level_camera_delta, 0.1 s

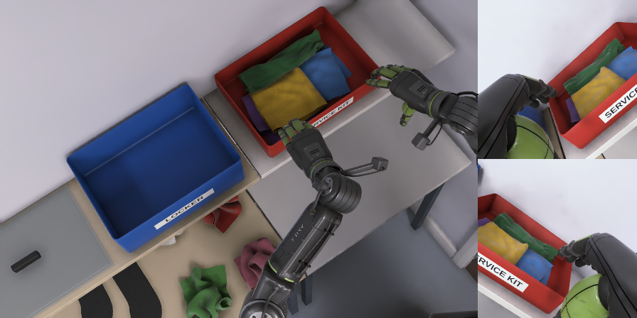R 200 1368 673, -30 93 23, -59 -37 72, 96, tips 15 -12 123, 21 106 124, 4 106 125, -12 107 122, -28 104 102. L 21 1366 563, -14 95 29, 37 32 -87, 96, tips 15 12 123, 21 -106 124, 4 -106 125, -13 -107 122, -28 -104 103. Base. Camera 1932, -9 92 37, 100 10 0

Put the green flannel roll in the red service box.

done
